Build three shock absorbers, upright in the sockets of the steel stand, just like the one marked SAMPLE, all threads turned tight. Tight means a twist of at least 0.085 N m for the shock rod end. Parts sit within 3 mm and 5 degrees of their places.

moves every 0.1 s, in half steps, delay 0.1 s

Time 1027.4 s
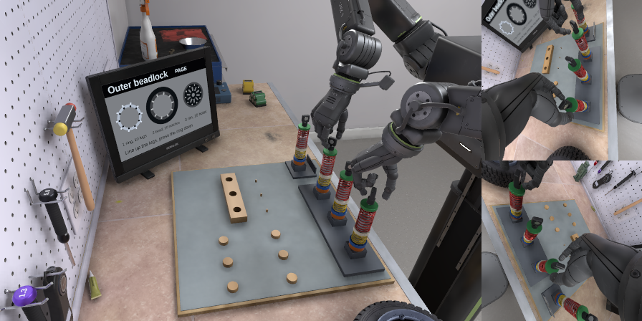C534 R555600424516596524445528421016t512519605i513559605m506536561r492534555l482533549e566521500 L564601377527596491590472468016t513481604i513441605m505464562r492466554l482467549e610532309

R506500500500350500500r500500501l500500501e462580533 L498498496500350500500l500500501e477444550
R507500501500350500500 L500498496500350500500
R508500503499350498500e461572501 L503498497498350501500r500501501e467432574
R508498503499350498500 L505498496500350500500e465436579
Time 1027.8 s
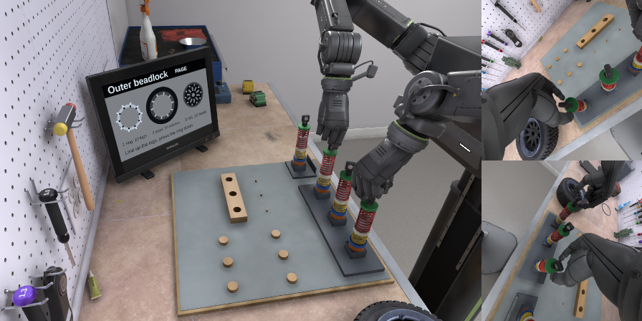C534 R555601424496596529513529405016t512519605i513559605m506536562r492534555l482533550e560534504 L563601377526596512589472536017t513481604i513441605m505463562r492466555l482467550e606523318

R508498503499350498500 L507498495500350500500
R505498502497374499500 L506498498500374500500
R504500500497420499500 L506498498498420501500
R502500499499462498500
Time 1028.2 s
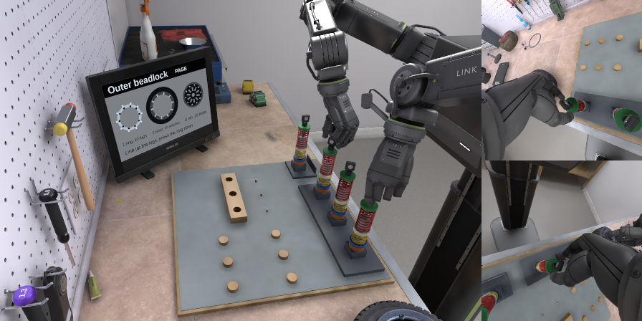C534 R555600424479596518573528437016t512519605i513559605m506536562r492534555l482533550e554542501 L563600377512596526542472586017t513481604i513441605m505463562r492467556l482467550e601516328

R502500499500488500500
L503500501500498500500
R504498500 L503500501
Rt500503500i500499501 Lt500498500i500501500
